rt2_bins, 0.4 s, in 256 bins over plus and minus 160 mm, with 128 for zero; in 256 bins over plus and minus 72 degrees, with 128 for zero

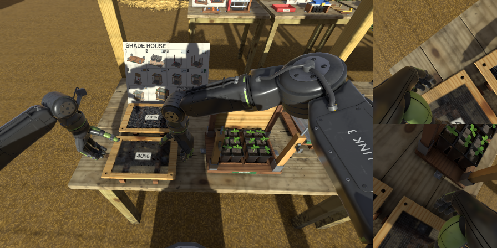R 463 70 77, 3 56 -83, -1 -83 -56, 78, tips 15 0 124, 21 93 126, 4 93 126, -12 94 122, -27 92 108. L 460 309 82, 5 -69 -72, 5 -72 69, 78, tips 15 0 124, 21 -93 126, 4 -93 126, -13 -93 122, -27 -92 108. Base. Head 2 48. Camera 102 6 610, 67 3 -74, 4 -100 0

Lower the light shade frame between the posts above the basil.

0 128 130 104 128 128 128 48 128 128 128 128 128 128 128 128 128 128 128 128 128 128 128 129 129 103 128 127 129 48 128 128 128 128 128 128 128 128 128 128 128 128 128 128 128 128 128 128 128 128
